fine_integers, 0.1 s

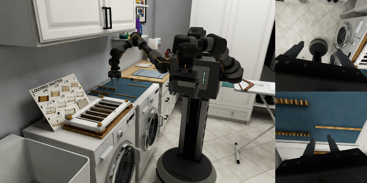R 135 -682 117, 0 0 -100, -39 92 0, 41. L 606 60 336, 0 0 -100, 0 -100 0, 110. Base. Camera 1479 280 692, -82 -44 -37, -48 88 0
13541,-68217,11711,-6202,30754,-28,4115,60553,6016,33580,31414,3,-14,11000,0,0,0

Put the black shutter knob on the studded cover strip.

7651,-71520,11795,-7669,30454,-38,4115,60576,5980,33595,31419,2,-5,11000,-6,2,4
